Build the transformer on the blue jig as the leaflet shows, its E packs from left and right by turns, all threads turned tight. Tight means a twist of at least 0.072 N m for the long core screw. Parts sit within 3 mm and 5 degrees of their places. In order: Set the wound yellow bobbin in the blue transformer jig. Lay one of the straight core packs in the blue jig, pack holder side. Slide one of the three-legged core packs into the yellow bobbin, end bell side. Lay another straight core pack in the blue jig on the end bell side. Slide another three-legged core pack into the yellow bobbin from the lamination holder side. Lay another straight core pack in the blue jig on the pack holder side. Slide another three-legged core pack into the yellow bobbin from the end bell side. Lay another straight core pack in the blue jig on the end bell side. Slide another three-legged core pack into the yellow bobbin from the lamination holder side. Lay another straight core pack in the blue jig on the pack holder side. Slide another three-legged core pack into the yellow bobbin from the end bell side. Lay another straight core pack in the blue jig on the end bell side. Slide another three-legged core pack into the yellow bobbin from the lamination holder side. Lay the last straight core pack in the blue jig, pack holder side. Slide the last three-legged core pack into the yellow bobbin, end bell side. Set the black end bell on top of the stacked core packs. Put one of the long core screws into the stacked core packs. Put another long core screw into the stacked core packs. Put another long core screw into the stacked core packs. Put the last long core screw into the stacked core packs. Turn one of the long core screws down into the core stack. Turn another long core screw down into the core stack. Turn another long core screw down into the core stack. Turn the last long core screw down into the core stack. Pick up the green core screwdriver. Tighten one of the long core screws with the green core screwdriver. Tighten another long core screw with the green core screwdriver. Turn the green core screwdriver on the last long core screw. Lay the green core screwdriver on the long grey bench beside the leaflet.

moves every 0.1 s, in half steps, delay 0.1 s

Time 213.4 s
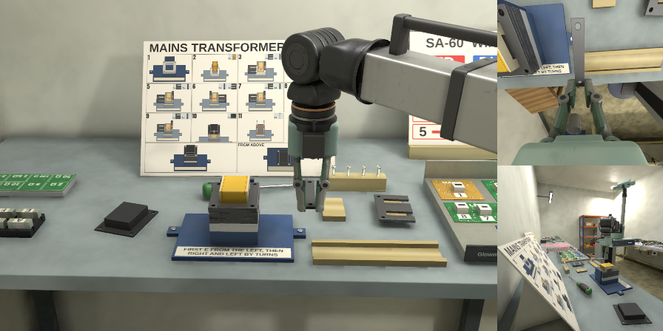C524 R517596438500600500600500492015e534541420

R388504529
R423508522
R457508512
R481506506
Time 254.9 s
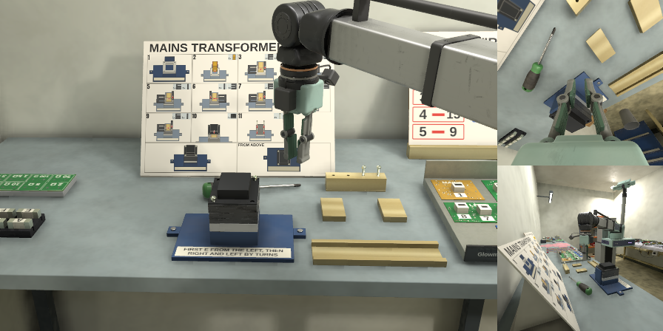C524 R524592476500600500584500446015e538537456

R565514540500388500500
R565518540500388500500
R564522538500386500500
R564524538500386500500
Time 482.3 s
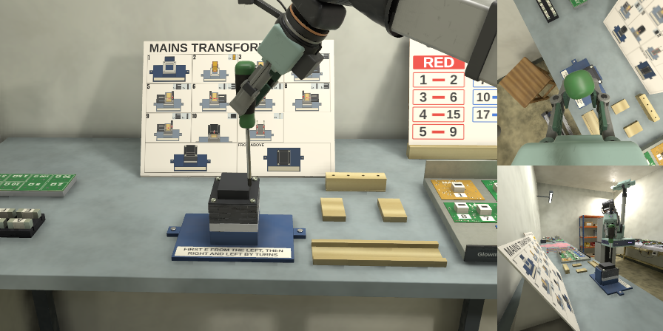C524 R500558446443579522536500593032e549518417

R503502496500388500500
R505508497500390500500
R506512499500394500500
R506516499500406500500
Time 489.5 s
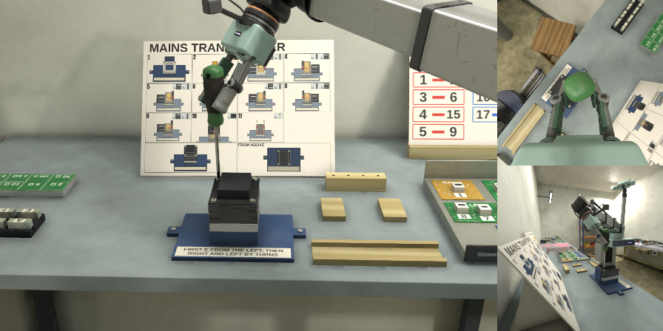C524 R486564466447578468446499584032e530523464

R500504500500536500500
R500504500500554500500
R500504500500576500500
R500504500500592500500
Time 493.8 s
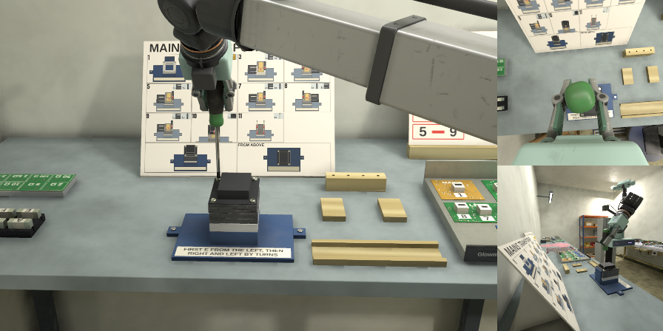C524 R486565467508580560599499488029e502523417

hold
R500502500
hold
hold
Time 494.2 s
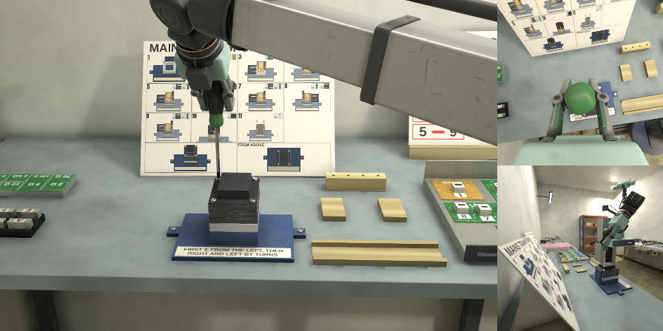C524 R486565467512580559598499481029e499523418

R500496500
R500492500
R500482500
R500472500500502500500
R501466502496496502500
R499472503489488501500
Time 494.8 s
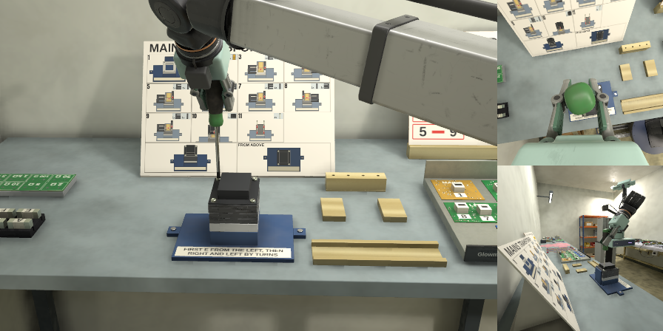C524 R486562467512580559598499480029e499520418

R498486513480474502500
R499488519471460502500
R502490524460444502500
R502496529451432497500
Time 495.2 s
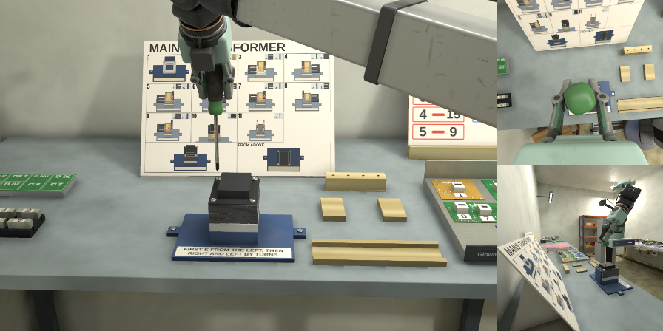C524 R486559469503587550600499496029e504514426

R502498533448426492500
R502500533447424486500
R502510533448422481500
R502526533450422475500
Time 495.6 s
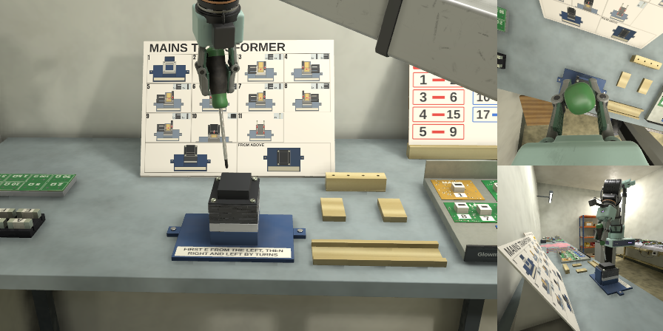C524 R487559473493597525595498532029e508509441

R505550534453422469500
R508572535456422462500
R509600536461422458500
R509624536465424453500
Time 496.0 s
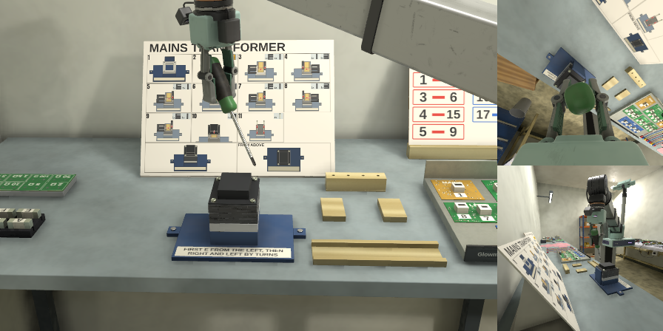C524 R487568479508600495567498574029e497517466

R507646537470424450500
R507658537477424449500
R508656539482422446500
R508644539488424445500
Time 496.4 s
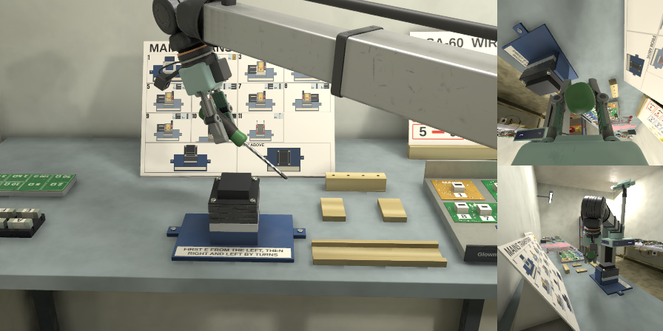C524 R489592486540591489529499596029e481545474

R506620536494430448500
R506596531499440457500
R504568523502454467500
R502546517504468477500
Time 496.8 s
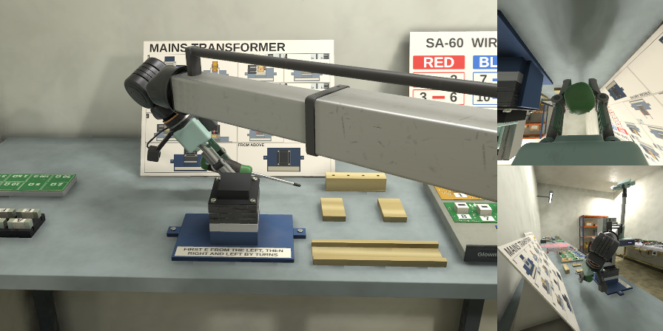C524 R490612492565576506491500600029e470568470

R501530511502482487500
R500522504
R500514500
R500508500
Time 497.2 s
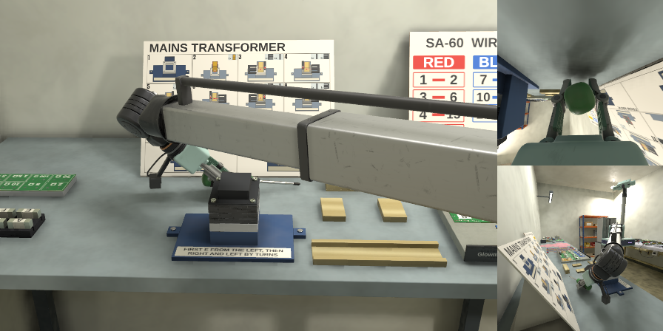C524 R490617493569571514480500598029e469574468

R500504500
R500502500
hold
hold
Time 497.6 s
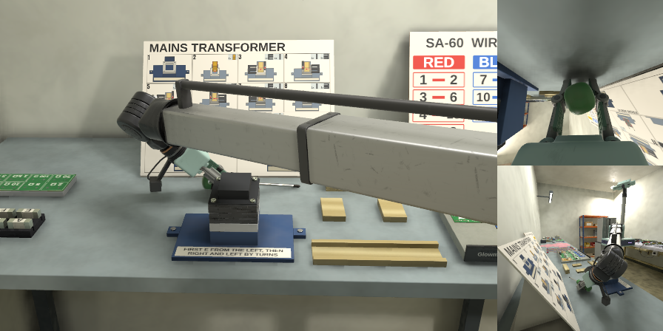C524 R490618493569571514480500598029e469575468

R500500500500500500510
hold
R500500500500500500505
hold
hold
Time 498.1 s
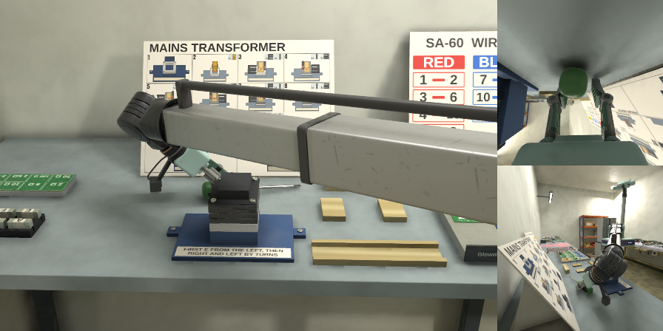C524 R490618493569571514480500598036e469575468

hold
R500500500500500500515
hold
hold
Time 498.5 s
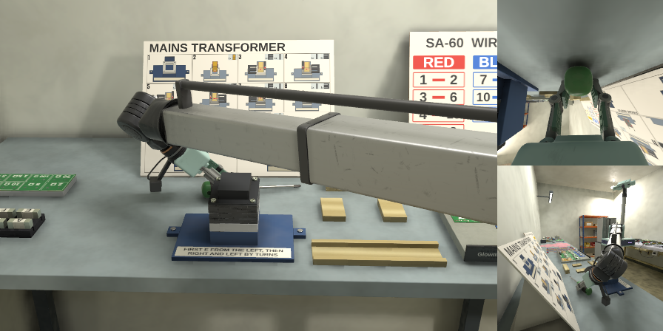C524 R490618493569571514480500598049e469575468

hold
R500498500
R500490500
R499478498501500502500
R499454498497500511500
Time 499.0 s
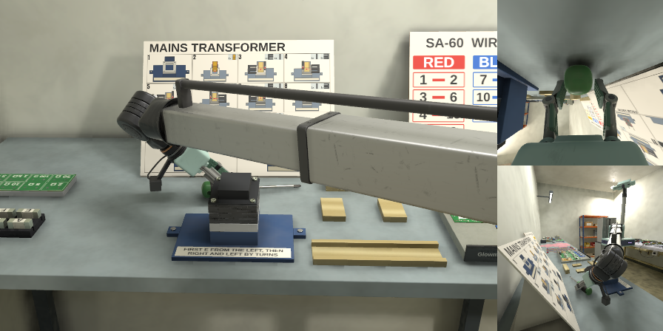C524 R490617493569571514480500598049e469574468

R497432499495500523500
R497412499491500542500
R497402499488500557500
R497406499486500567500
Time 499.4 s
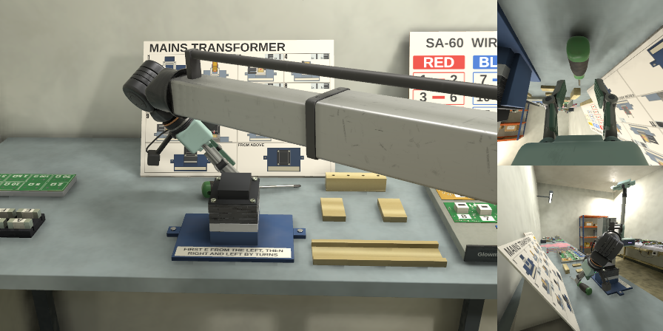C524 R490606493558581512480500598049e473562469

R496416500487500569500
R495438498488500561500
R495458498490500549500
R497478499494500531500
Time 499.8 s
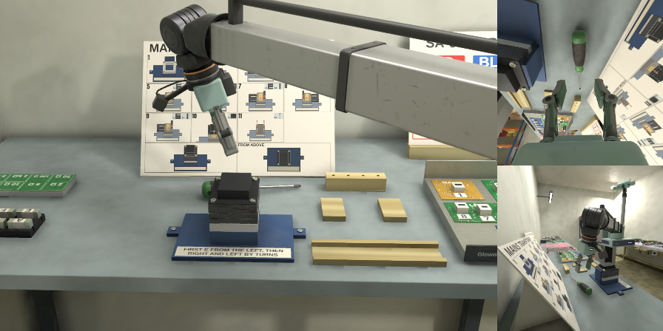C524 R489592493522598504480500598049e493538472

hold
hold
hold
hold
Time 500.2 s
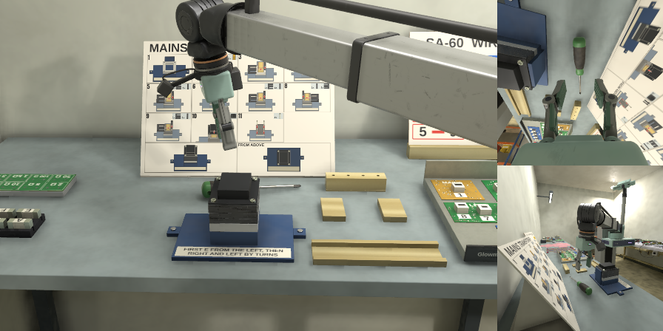C524 R489591493515599503480500598049e496536472

hold
hold
R500502500
hold
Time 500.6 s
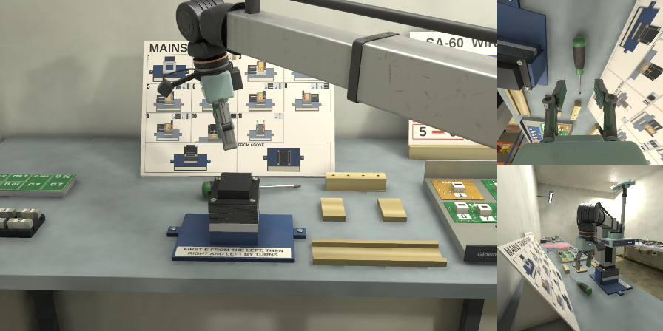C524 R489591493515599503480500598049e497536472

hold
hold
hold
hold
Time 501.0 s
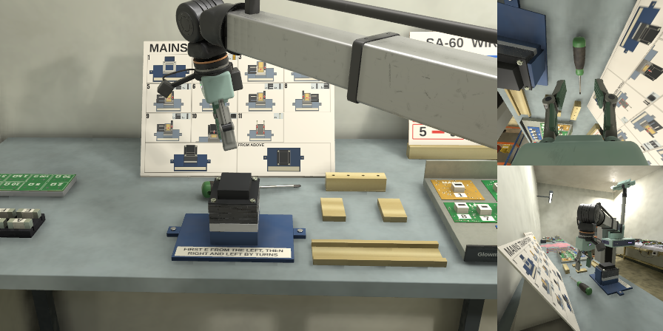C524 R489591493515599503480500598049e497537472

done
